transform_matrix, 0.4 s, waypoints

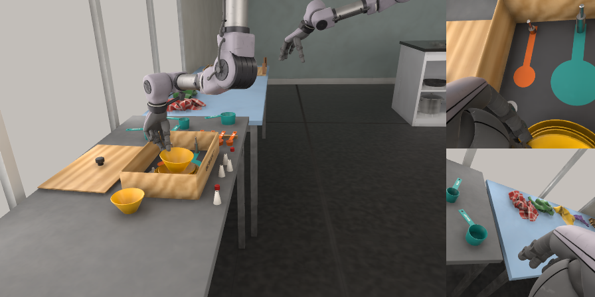R 311 -368 340, 0 0 -100, 100 0 0, 96, tips 15 -12 123, 26 105 124, 5 106 125, -16 106 122, -40 102 103. L 288 329 124, -47 4 -88, -88 7 47, 0, tips 15 -43 124, 21 -54 125, 5 -52 125, -12 -43 56, -28 -40 51. Base. Camera -679 898 573, 70 -60 -38, -66 -75 -4
right matrix: 0.000 1.000 0.000 0.311 1.000 0.000 0.000 -0.368 0.000 0.000 -1.000 0.340; gripper: 0.096; thumb: 0.015 -0.012 0.123; index: 0.026 0.105 0.124; middle: 0.005 0.106 0.125; ring: -0.016 0.106 0.122; little: -0.040 0.102 0.103
left matrix: -0.084 -0.880 -0.468 0.288 -0.996 0.074 0.040 0.329 -0.001 0.470 -0.883 0.124; gripper: 0.000; thumb: 0.015 -0.043 0.124; index: 0.021 -0.054 0.125; middle: 0.005 -0.052 0.125; ring: -0.012 -0.043 0.056; little: -0.028 -0.040 0.051
base: 0.000 0.000 0.000

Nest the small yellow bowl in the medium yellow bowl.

right matrix: 0.000 1.000 0.001 0.311 1.000 0.000 0.000 -0.368 0.000 0.001 -1.000 0.340
left matrix: -0.084 -0.870 -0.487 0.285 -0.996 0.087 0.016 0.334 0.028 0.486 -0.873 0.116; thumb: 0.019 -0.073 0.109; index: 0.020 -0.038 0.117; middle: 0.005 -0.038 0.117; ring: -0.012 -0.042 0.056; little: -0.027 -0.039 0.051
